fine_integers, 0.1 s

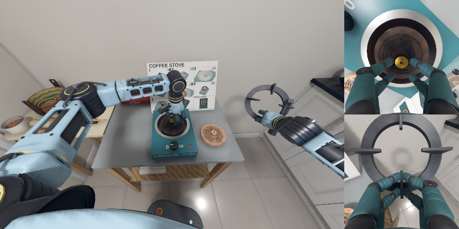R 579 -321 149, 81 -13 -58, -16 -99 0, 0, tips 19 -7 131, 19 8 130, -19 8 130, -19 -7 130. L 506 97 97, 0 0 -100, 61 79 0, 31, tips 18 24 131, 19 -24 131, -19 -24 131, -19 23 131. Base. Head 14 48. Camera 131 18 559, 65 16 -74, 24 -97 0
57922,-32107,14862,27226,-2176,14056,0,1892,-724,13060,1857,761,13025,-1857,776,13005,-1857,-697,13017,50628,9719,9727,10137,29684,0,3130,1848,2354,13092,1857,-2396,13115,-1857,-2385,13090,-1857,2314,13062,0,0,0,2448,8374

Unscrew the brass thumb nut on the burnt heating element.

57909,-32091,14986,27175,-2172,14145,35,1942,2195,11235,1857,-3621,8336,-1857,-3509,8915,-1857,3561,8983,49651,9040,9673,18933,25030,-22,3148,1848,2358,13088,1857,-2387,13120,-1857,-2357,13114,-1857,2343,13069,0,-4,-1,2442,8368
